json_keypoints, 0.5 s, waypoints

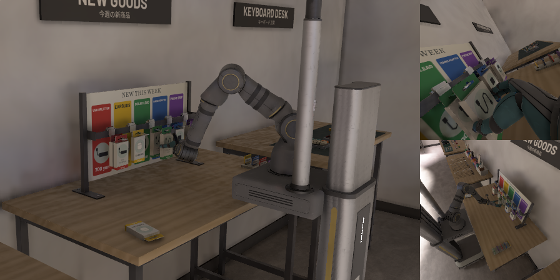R 566 60 157, 98 0 -19, 0 -100 0, 52, tips 12 7 105, 18 72 105, 3 72 105. Base. Camera -687 1516 622, 57 -79 -22, -81 -59 3
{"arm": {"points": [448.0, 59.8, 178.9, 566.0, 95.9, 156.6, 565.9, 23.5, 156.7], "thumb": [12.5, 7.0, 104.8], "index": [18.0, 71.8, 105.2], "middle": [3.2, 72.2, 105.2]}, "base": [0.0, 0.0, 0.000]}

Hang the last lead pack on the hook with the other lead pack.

{"arm": {"points": [473.8, 59.9, 177.2, 591.7, 88.8, 154.9, 591.7, 30.9, 155.0], "thumb": [13.8, 21.7, 103.5], "index": [17.0, 62.7, 105.5], "middle": [3.3, 65.9, 104.4]}, "base": [0.1, 0.0, 0.000]}
